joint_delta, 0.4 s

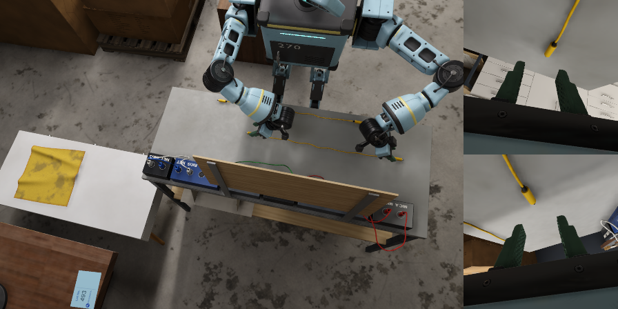R joints 113 8 -121 97 91 -99 5, 418 -144 79, -1 -64 -77, 99 -12 9, 44. L joints 110 59 -116 112 59 -98 -25, 424 440 82, 3 61 -79, -99 -9 -10, 44. Torso joints 474. Base. Camera 1023 59 1441, -32 -19 -93, -23 97 -11

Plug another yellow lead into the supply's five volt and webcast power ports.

R453419458418502442432500 L458439448464446449479500 B500500500
